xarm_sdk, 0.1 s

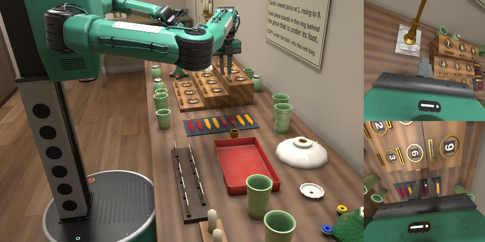R 611 -88 924, 0 0 -100, 100 -1 0, 18. L 562 356 945, 66 -26 -70, -8 -96 27, 0. Base. Camera 304 -1229 1313, 9 89 -46, 99 -14 -6
right.set_servo_cartesian([611.1, -87.9, 924.5, 179.9, -0.2, 89.6])
right.set_gripper_position(136)
left.set_servo_cartesian([561.7, 355.6, 944.8, 158.8, -41.0, 9.4])
left.set_gripper_position(0)
base.move(0.0, 0.0, 0.0)

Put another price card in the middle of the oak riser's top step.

right.set_servo_cartesian([585.3, -138.3, 919.7, 179.9, -0.1, 89.6])
left.set_servo_cartesian([561.7, 355.9, 945.0, 158.9, -41.0, 9.4])
left.set_gripper_position(3)
base.move(0.1, 0.0, 0.0)
